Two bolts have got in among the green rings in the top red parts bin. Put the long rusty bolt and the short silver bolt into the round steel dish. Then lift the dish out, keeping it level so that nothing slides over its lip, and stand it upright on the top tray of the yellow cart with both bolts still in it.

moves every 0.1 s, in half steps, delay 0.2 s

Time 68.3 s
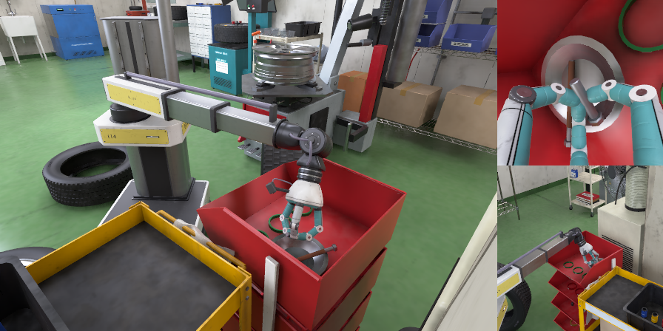C530 R531627379475583449539556573004t500492629i513509632m494502629e524576427

R490522490536510508500
R490524494538510500500
R494522497538508495500
R496518497536506492500
R497514499534506491500
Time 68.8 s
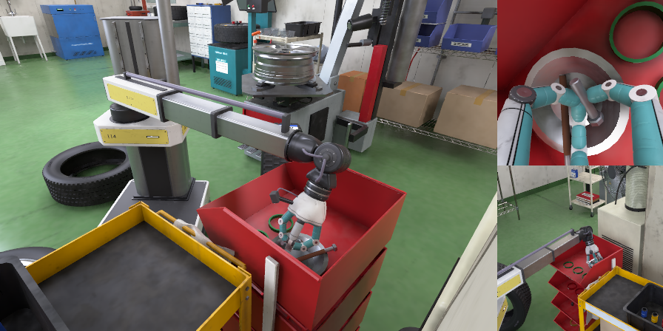C530 R528632377464590477541538583004t500492629i513509632m494502629e531576410

R497510499529506491500
R498508501525504491500i477483476m519493482
R498506501520504491500
R500504500514502492500t500510493i481487483m515494487
Rt500504497i492495495m506498496
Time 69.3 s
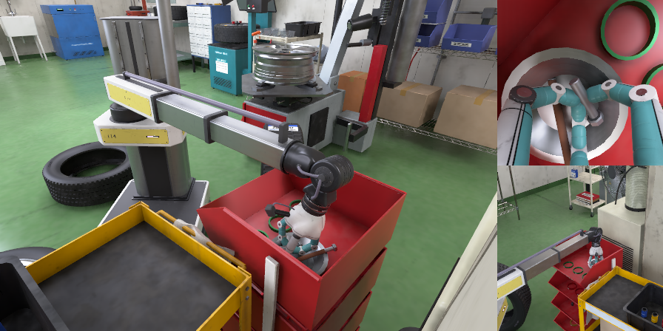C530 R528635377471596503547511588004t500492629i513508632m494502629e527576395

Rt500499500i499500500m501500500
R498500501i499500500m500501500
R498500501t500499500i500500499m499501500
Ri500500499
Rt500497500i502501499m498502500
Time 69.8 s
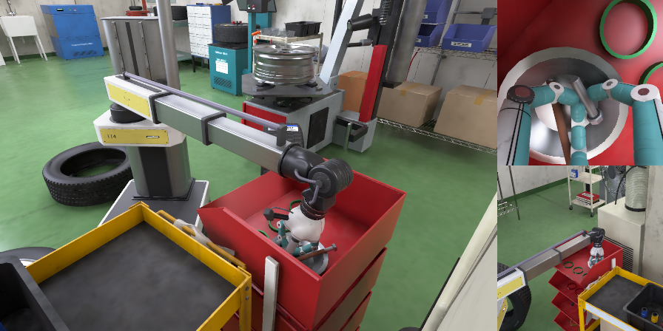C530 R528635378473596508547506588008t500490630i515509633m492501629e526576391

Rt500493501i504502499m493506501
R500500500502500499500t500491502i504502499m491509502
Ri504502500m491508503
Rt500497502i501500501m496504503
hold
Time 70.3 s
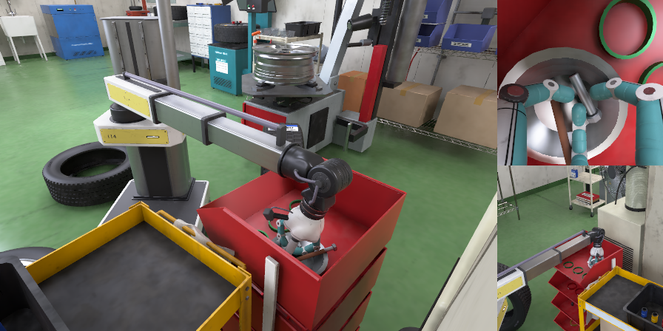C530 R528635378474596509548505588022t500482631i519511632m485508630e526576391

Ri499499500
Ri499499500m501501501
Ri499499500
hold
R498490501i499499500e499490503
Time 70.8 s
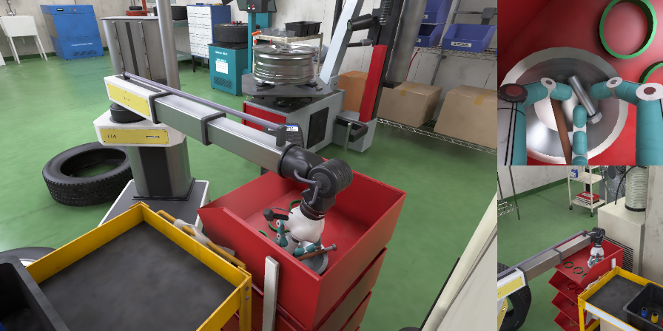C530 R528635378474596509548505588025t500481633i519511633m482509633e526576391

R498472501i498499500e499474503
R498454501m501501500e501458502
R500446500e503452501
R500448500m500499499e503452501
R500456500e498456501
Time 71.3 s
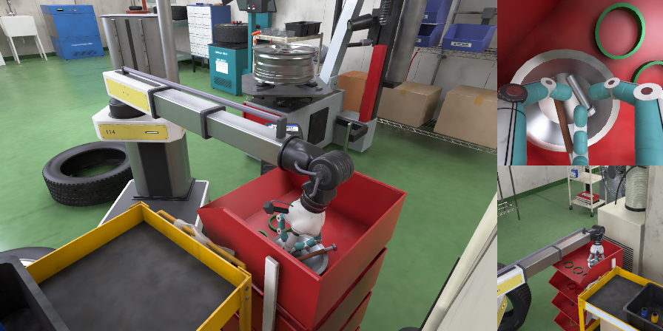C530 R528629378474596509548505588023t500481633i517510633m483511633e525571391

R500472500e498470501
hold
hold
hold
hold
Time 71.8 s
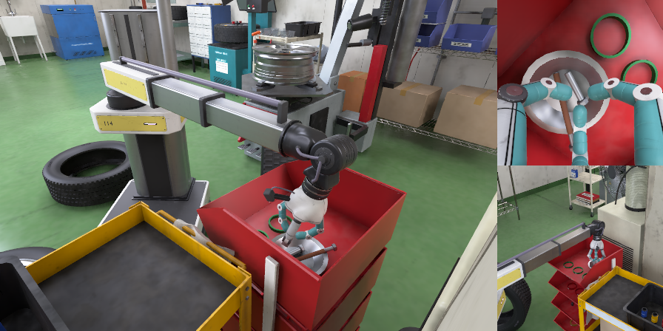C530 R528622378474596509548505588023t500481633i517509633m483510632e525563391

R501500497496504497500t500498500i502501500m499501500
R503502496494508494500t500495500i505503500m495503500
R504504495495510491500t500491500i508505500m493505500
R506506494494512489500t500489500i509506500m491506500
R505506493493514488500t500489504i510506504m490506504
R505506493492514486500t500489508i510506508m489506508
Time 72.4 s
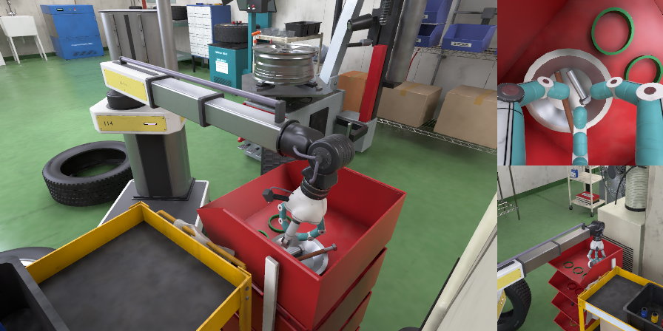C530 R528622377478597507552506585032t500476633i521512633m479512632e524563391

R505506493492516486500t500489511i511506511m489506511
R508504493492516486500t500489510i510506510m490506510
R508504493494516485500t500489507i510505507m490505507
R507502492493518483500t500489503i509505503m491505503
R505500493495518487500t500489500i509505501m491505501
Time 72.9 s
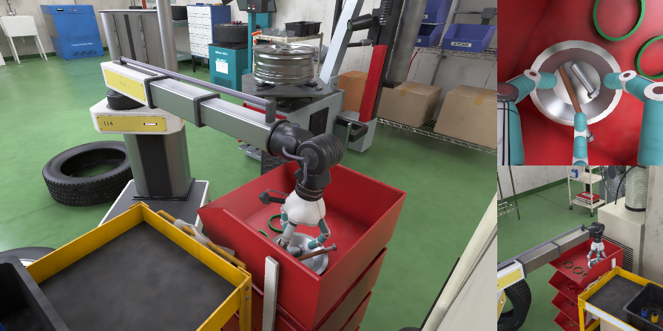C530 R530624375490599503563504577068t500458644i537521643m463521643e519563392

R504500495497518490500t500489499i510506500m490506500
R503500496499516494500t500489500i510506500m490506500
R499498498499516498500t500489500i510506500m490506500
R500498500500516500500t500489500i510506500m490506500
R500500500500516500500t500488500i510506500m490506500
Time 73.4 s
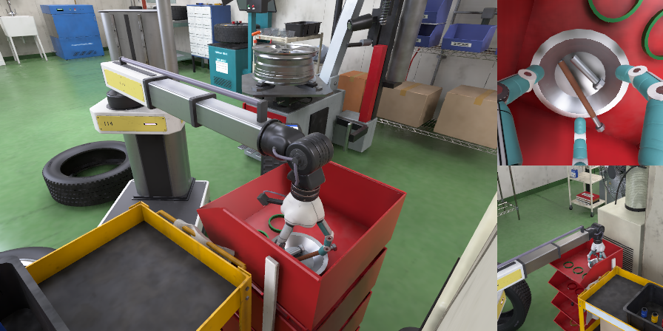C530 R532624373500600500575500567101t500441646i551529647m449529647e514563392

R500500500500514500500t500487500i510506500m490506500
R498500501500512500500t500487500i510506500m490506500
R498500501500512500500t500494501i508505500m492505500
R500500500500510500500t500496500
Rt500499500
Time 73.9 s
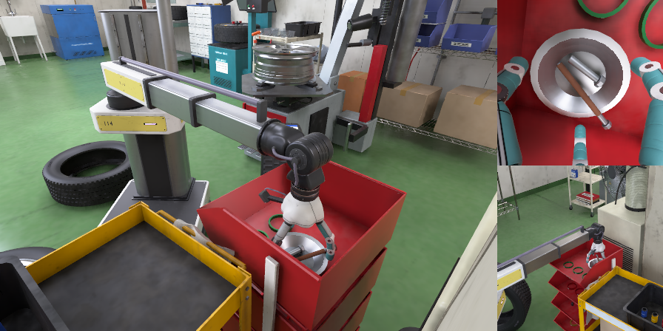C530 R532624373500600500583500556139t500422647i566538647m434538647e514563393

hold
hold
hold
R500504500
R500518500e500518500
R500534500e500534500
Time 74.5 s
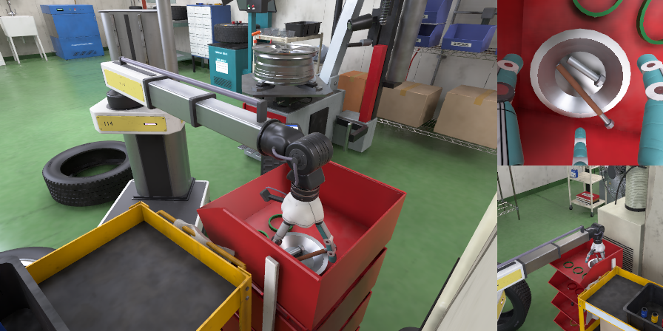C530 R532624373500600500585500553142t500418647i571541647m429541647e514563393

R500544500e500544500
R500544500e500544500
R500532500e500532500
hold
Rm500499500
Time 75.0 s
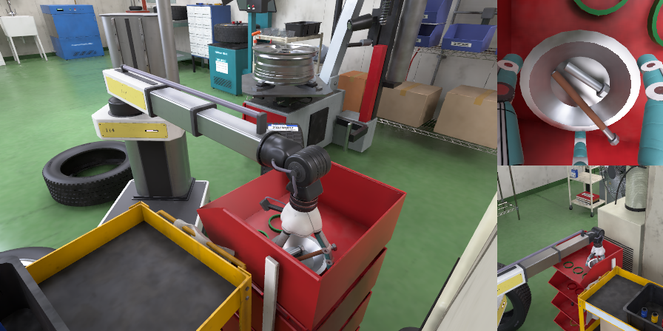C530 R532632373500600500585500553142t500418647i571541647m429541647e514571393

hold
Rm501499500
hold
Rt500503500i498498500
Rt500506500i495497500
Rt500509500i492495500
Rt500510499i491495499
Rt500509500i500500499
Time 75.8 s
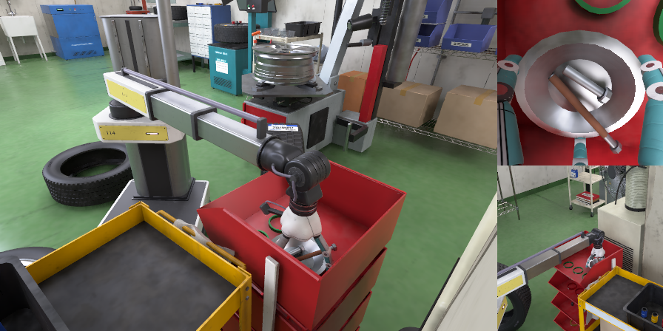C530 R532634373500600500585500553142t500422647i567539647m429541646e514573393

Rt500502501i495497502m509494503
Rt500509504i483489505m522487507
Rt500518504i469481504m533480506
Rt500522504i469482503m532481506
Rm530482505
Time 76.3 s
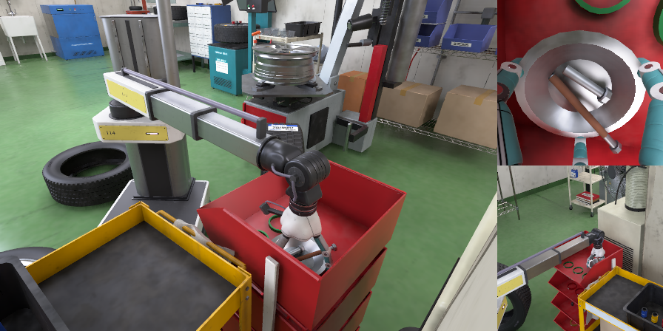C530 R532634374500600500585500553134t500426647i563536647m432540647e514573393

Ri472484502
Rm528482505
Ri473483503
hold
R497492499e497492499
R497480499e497480499
R498466501t500523503i474482502m526481505e499468498
R501452502e500460500
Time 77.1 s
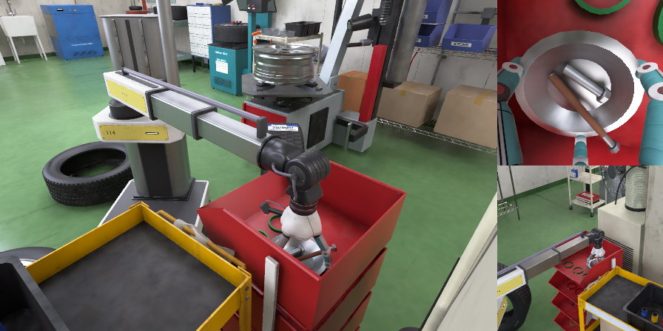C530 R532633373499600499585501553132t500425647i561536648m434539648e515572393

R500442500e500454500
R500436500i476482502m526481505e500452500
R500436500e500454500
R500436500e500454500
R500436500i476481502m525480505e500454500
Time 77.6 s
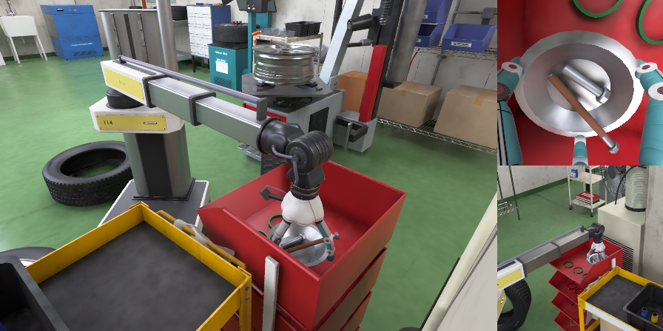C530 R532622373500600500585500553132t500425647i560535648m433539648e514562393

R500434500e500454500
R500436500e500454500
R498438501e498454501
R498436501i477481503e498454501
R498436501e500454500
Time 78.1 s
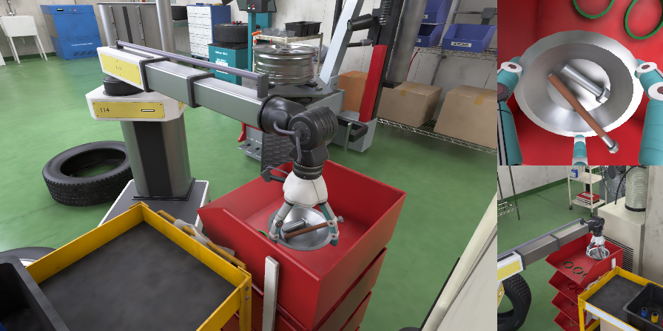C530 R532610373500600500585500553132t500424647i560535648m433538648e514549392

R500438500i478480503m524480505e500454500
R500436500e500454500
R500436500e500454500
R500440500e500454500
R500448500e500454500
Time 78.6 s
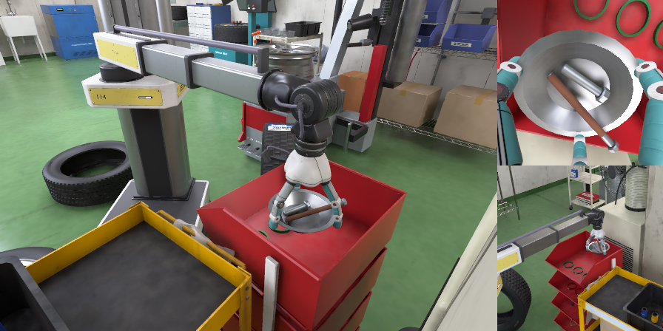C530 R532597373500600500585500553133t500424647i561534648m433538648e514537393

R498462501i477480502m523480505e500466500
Re498484501
hold
R500500500t500526504i478480502m522480504
hold
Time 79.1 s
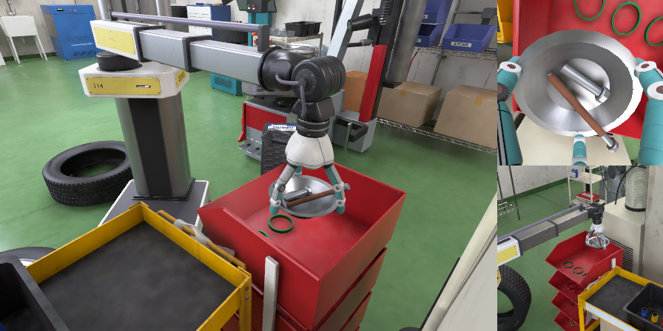C530 R532588373500600500585500553132t500423647i561533648m433537648e514527393

hold
R485500497500502500500
R468500492500506500500m520480504
R452498487500508500500
R444498485500508500500
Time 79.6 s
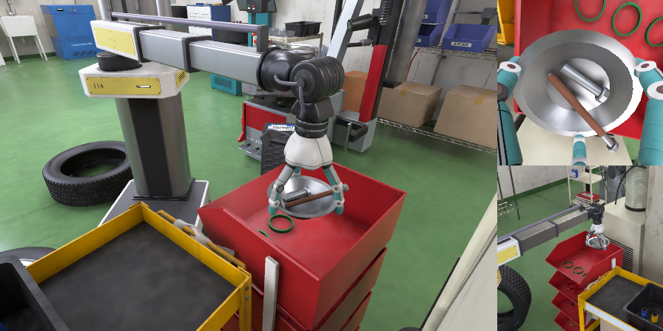C530 R530589373499600500586501552132t500423647i561533648m433537648e514527392

R432498480500508500500
R421500477500510500500i479480502
R411500475500512500500
R406500474500514500500
R403498473500514500500i480480502m519481504
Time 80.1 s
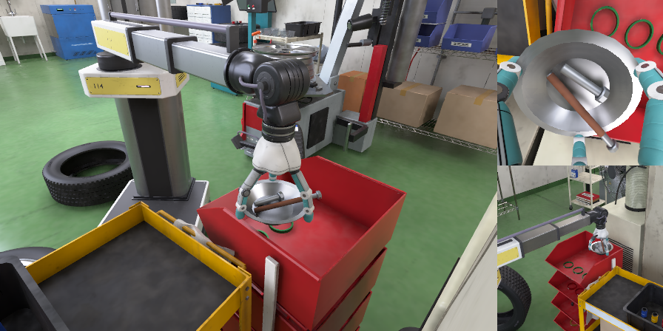C530 R513589368500600500590500545132t500423647i561533648m433537648e499527389

R403498473500514500500
R403498473500514500500
R403498473500512500500
R405500472500512500500
R408500473498512501500
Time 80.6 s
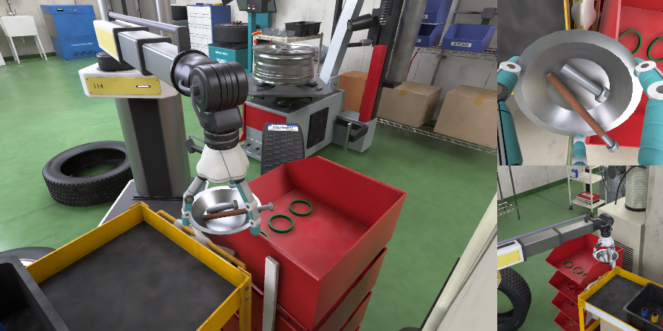C530 R488588361500600500594500533133t500423647i561533648m433537648e477527384

R411500475498512501500t500527504i481479502m518481504
R417498477500512500500
R424498477500512500500
R432498480500510500500
R439498483500508500500m517481504
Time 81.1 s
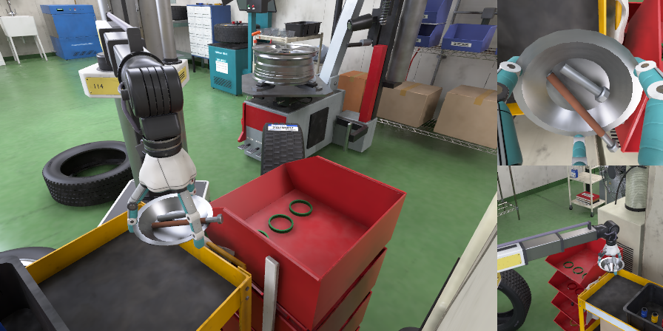C530 R465589355500600500597500523133t500423647i562533648m433537648e456527379

R444498485500508500500
R452500487500506500500
R459500488498506501500
R467500490i482479502m516481504
R474500494500504500500
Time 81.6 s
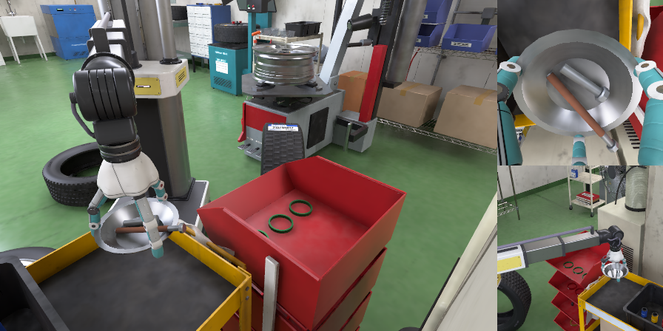C530 R451588351501600500599499516133t500423647i562533648m433537648e442527375

R485500497
hold
R500500500
hold
hold
R500508500e502510499
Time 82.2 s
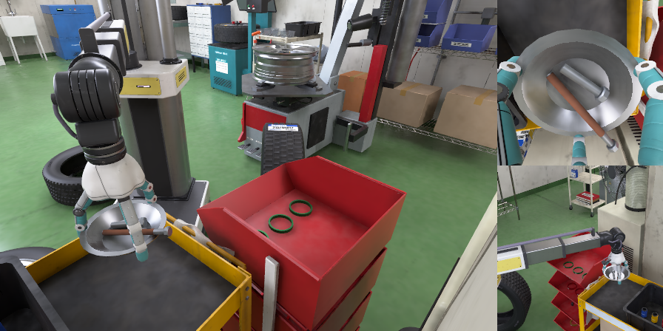C530 R446588349500600500599500514133t500423647i562533648m433536648e438527374

R500520500e502524499
R500534500e502536499
R501546502e500542500
R501556502e500546500
R500556500t500528504i483478502m515482504e500548500
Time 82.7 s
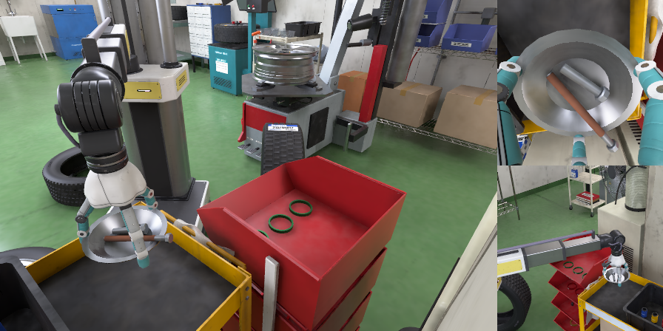C530 R446593349500600500599500514133t500423647i562533648m433536648e438531374

R500556500e500546500
R498556501e500546500
R498556501e500546500
R500556500e500546500
R500558500e502546499
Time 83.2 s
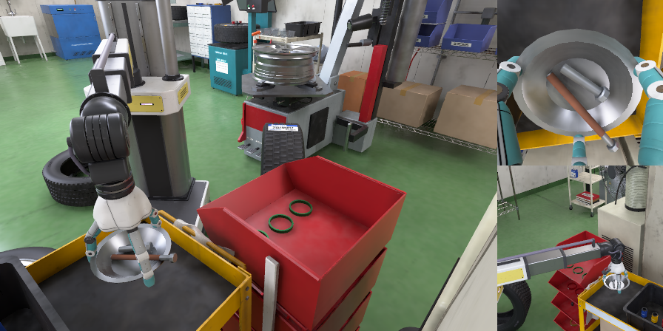C530 R446606349500600500599500514133t500423647i562532648m433536648e438543374

R500556500e500546500
R498554501e500546500
R500548500e500546500
R500534500e500538500
R500516500e502520499
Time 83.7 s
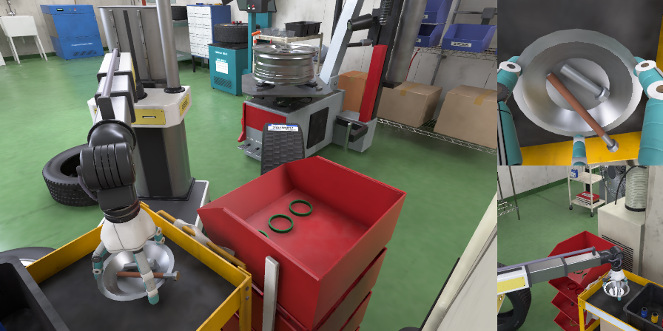C530 R446618349500600500599500514133t500423647i562532648m433536648e438556374

Re500504500
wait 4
R500500500t500529504
R500502500
R500506500
R501508502
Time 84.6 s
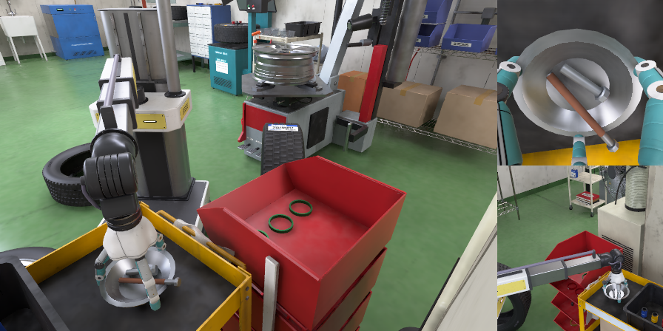C530 R446622349500600500599500514133t500423647i562532648m433536648e438560374

R501508502
R498506501
R498508501e500512500
R498508501e500512500
R500496500e500498500
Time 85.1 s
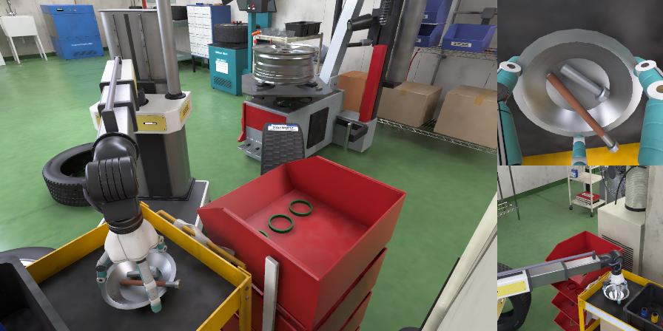C530 R446624349500600500599500514133t500423647i562532648m433537648e438562374

Re499494498
hold
hold
Rt500529504i482480502
R500500500t500518503i488489502m510490503
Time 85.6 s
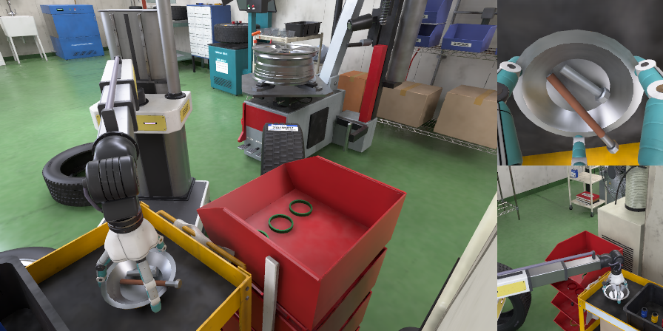C530 R446623349500600500599500514133t500424647i562531648m432537647e438562374

Rt500503501i498498501m502498501
Rt500499500i501500500m499500500
hold
Rt500500501i500499501m500500501
Rt500500501i500499501m500500501
Rt500498501i502501501
Rt500497500i502501501
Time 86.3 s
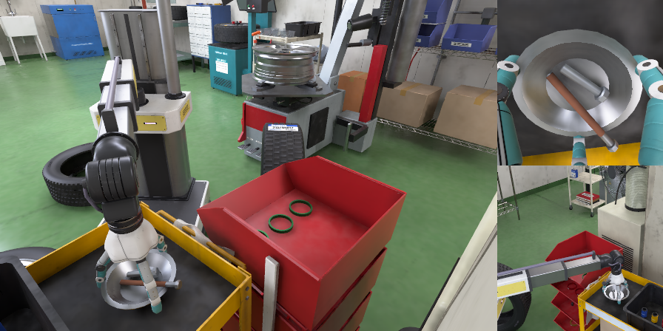C530 R447624349500600500599500514140t500420647i565534648m430539647e438562374

Ri502500501m501499501
Rm501498501
Rt500501500i499499500
hold
Rm502498501
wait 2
R500498500
R500490500e500490500
R498476501m502498500e500476500
R498460501m502498500e500462500
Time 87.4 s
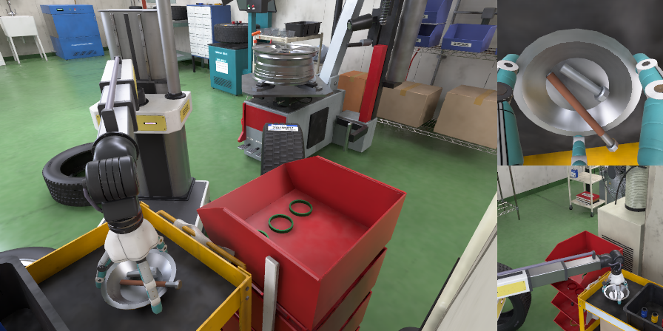C530 R447623349500600500599500514142t500418647i567534648m429538648e438562374

R500448500e500454500
R500438500i500501500m501500500e500452500
R500438500i503504499m498503499e500454500
R500442500i503505499m498504499e500454500
R500440500i503505499e500454500
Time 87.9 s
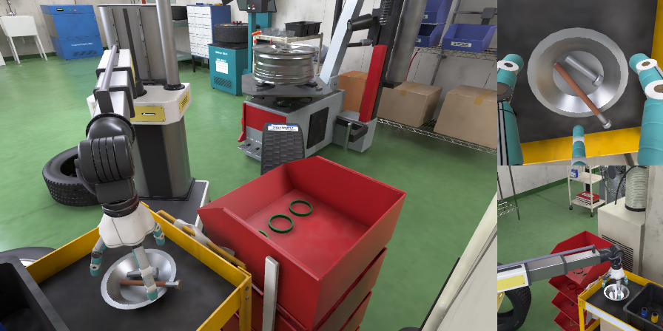C530 R446613349500600500599500514140t500418647i567535648m432536648e438553374

R500440500m499502499e500454500
R500440500i501502499e500454500
R500440500m499501500e500454500
R500440500m499501500e500454500
R500444500e500454500
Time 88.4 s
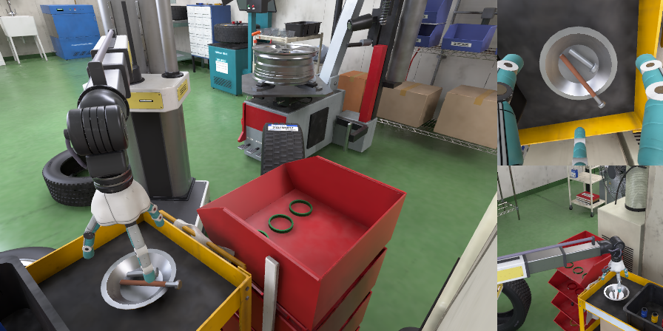C530 R446602349500600500599500514142t500418647i570540647m430540647e438540374

R500452500e500454500
R500466500e500466500
hold
hold
hold
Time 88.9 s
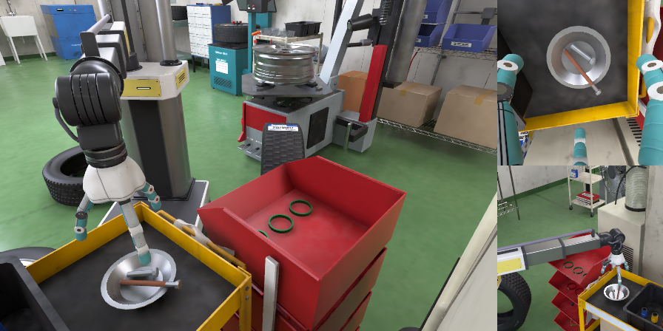C530 R446590349500600500599500514142t500418647i571541647m429541647e438528374

hold
hold
hold
hold
hold
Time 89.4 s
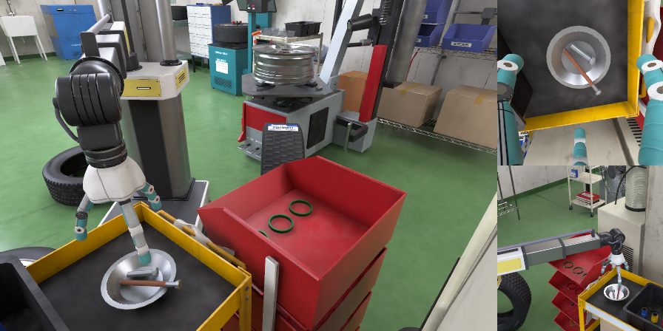C530 R447590349500600500599500514142t500418647i571541647m429541647e438528374

hold
hold
hold
hold
hold
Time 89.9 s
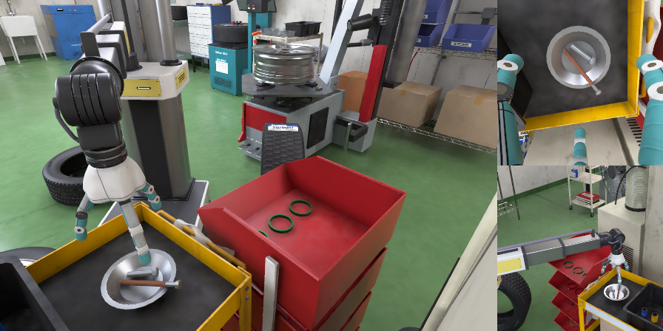C530 R446590349500600500599500514142t500418647i571541647m429541647e438528374

done
